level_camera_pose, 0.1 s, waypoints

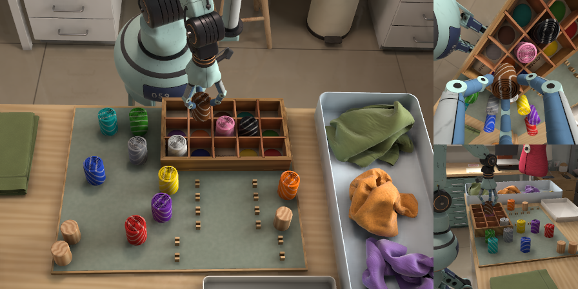R 17 1205 1025, -1 100 -1, 23 -1 -97, 46, tips 0 -32 146, 26 15 146, -28 16 146. Base. Camera 2206, 4 81 59, 100 -5 0
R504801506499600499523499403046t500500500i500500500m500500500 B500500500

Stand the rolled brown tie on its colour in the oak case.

R517803518500600500529500404032t500512496i487491495m515489494
